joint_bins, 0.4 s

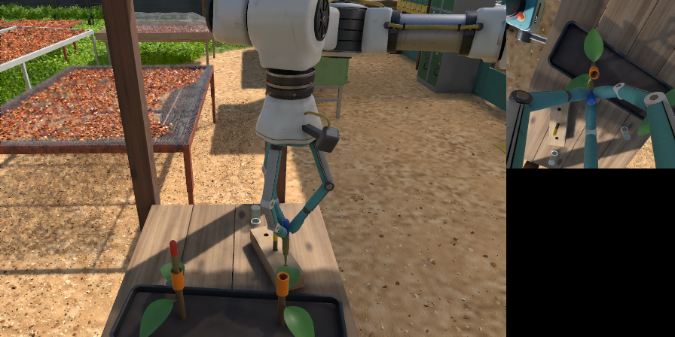R joints 88 33 -78 93 -92 100 -114, 514 -67 1048, -1 1 -100, 99 -11 -1, 5, tips 0 -8 198, 8 5 199, -7 5 198. Torso joints 403. Base. Camera 595 392 1390, -6 -88 -47, -100 7 0

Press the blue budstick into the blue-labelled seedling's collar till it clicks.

126 128 127 133 122 122 130 32 128 128 128 128 128 128 128 128 128 128 128 128 128
